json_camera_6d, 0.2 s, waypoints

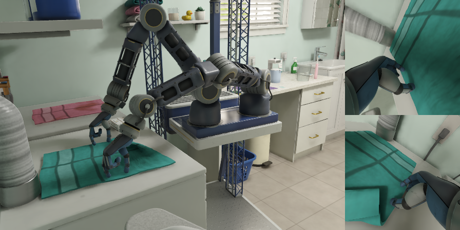R -280 102 1049, 19 98 0, -91 17 -38, 26, tips 12 13 104, 12 66 105, 5 37 63, -8 34 56. L -169 173 816, 13 98 12, 91 -17 38, 26, tips 12 -13 104, 12 -66 105, 5 -37 62, -8 -34 56. Camera 427, -5 -95 -31
{"right": {"position": [-0.280, 0.102, 1.049], "rotation": [0.373, -0.071, -0.925, -0.909, 0.173, -0.379], "gripper": 0.026, "thumb": [0.012, 0.013, 0.104], "index": [0.012, 0.066, 0.105], "middle": [0.005, 0.037, 0.063], "ring": [-0.008, 0.034, 0.056]}, "left": {"position": [-0.169, 0.173, 0.816], "rotation": [-0.391, -0.064, 0.918, 0.911, -0.168, 0.376], "gripper": 0.026, "thumb": [0.012, -0.013, 0.104], "index": [0.012, -0.066, 0.105], "middle": [0.005, -0.037, 0.062], "ring": [-0.008, -0.034, 0.056]}}

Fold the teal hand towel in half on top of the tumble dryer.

{"right": {"position": [-0.280, 0.105, 1.049], "rotation": [0.372, -0.071, -0.925, -0.909, 0.173, -0.379], "gripper": 0.025, "thumb": [0.012, 0.013, 0.104], "index": [0.012, 0.066, 0.105], "middle": [0.005, 0.037, 0.063], "ring": [-0.008, 0.034, 0.056]}, "left": {"position": [-0.169, 0.175, 0.817], "rotation": [-0.391, -0.064, 0.918, 0.911, -0.169, 0.376], "gripper": 0.025, "thumb": [0.012, -0.013, 0.104], "index": [0.012, -0.066, 0.105], "middle": [0.005, -0.037, 0.063], "ring": [-0.008, -0.034, 0.056]}}
